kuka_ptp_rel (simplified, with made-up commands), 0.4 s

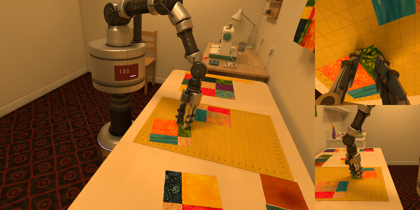R joints -23 72 78 -24 36 120, 548 149 768, 5 -24 -97, 97 22 0, 40. Torso joints 118. Camera 1199 -369 1305, -76 43 -48, 46 88 5

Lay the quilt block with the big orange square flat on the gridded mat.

PTP_REL {A1 0.61, A2 -4.93, A3 2.91, A4 -0.88, A5 1.23, A6 -2.20}
GRIP(40.4)
